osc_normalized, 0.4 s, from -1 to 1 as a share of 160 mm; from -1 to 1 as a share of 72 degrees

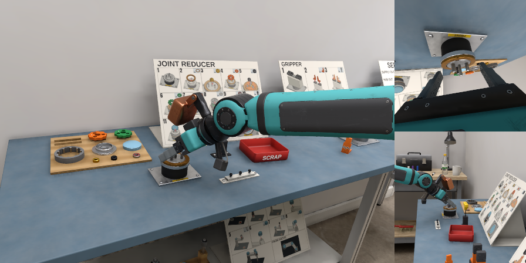R 483 149 921, 70 25 -67, -34 94 0, 87. Camera -116 491 1258, 77 -52 -37, -53 -84 8

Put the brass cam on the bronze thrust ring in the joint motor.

[0.152, 0.195, 0.163, -0.034, 0.072, 0.066, 0.14]
